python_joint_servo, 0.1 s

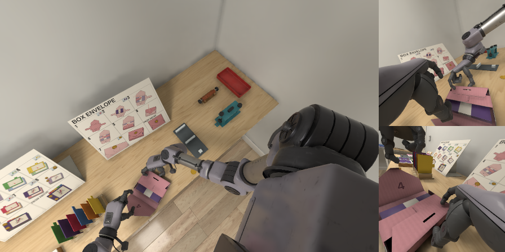R joints 0 -7 68 50 -44 -49, 408 -49 822, -6 47 -88, 90 41 16, 36, tips 15 11 115, 24 81 116, 5 43 74, -11 40 66, -27 38 59. L joints 0 4 84 71 -71 -65, 405 89 929, -6 -56 -83, -57 70 -43, 38, tips 15 -10 116, 24 -82 116, 5 -44 74, -11 -40 66, -27 -38 59. Torso joints 760. Base. Camera 188 -50 1768, 18 -33 -93, -87 -49 0
right.servo_j([0.008, -0.130, 1.185, 0.864, -0.776, -0.848])
right.gripper.move(0.036)
right.move_thumb(0.015, 0.011, 0.115)
right.move_index(0.024, 0.081, 0.116)
right.move_middle(0.005, 0.043, 0.074)
right.move_ring(-0.011, 0.040, 0.066)
right.move_little(-0.027, 0.038, 0.059)
left.servo_j([0.007, 0.075, 1.463, 1.242, -1.243, -1.133])
left.gripper.move(0.038)
left.move_thumb(0.015, -0.010, 0.116)
left.move_index(0.024, -0.082, 0.116)
left.move_middle(0.005, -0.044, 0.074)
left.move_ring(-0.011, -0.040, 0.066)
left.move_little(-0.027, -0.038, 0.059)
torso.move(0.760)
base.move(0.000, 0.000, 0.000)

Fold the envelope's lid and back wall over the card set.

right.servo_j([0.010, -0.132, 1.175, 0.858, -0.772, -0.845])
right.move_thumb(0.016, 0.011, 0.115)
right.move_index(0.024, 0.082, 0.116)
right.move_middle(0.005, 0.043, 0.073)
right.move_little(-0.027, 0.037, 0.059)
left.servo_j([-0.014, 0.176, 1.442, 1.347, -1.166, -1.149])
left.gripper.move(0.037)
left.move_thumb(0.015, -0.010, 0.115)
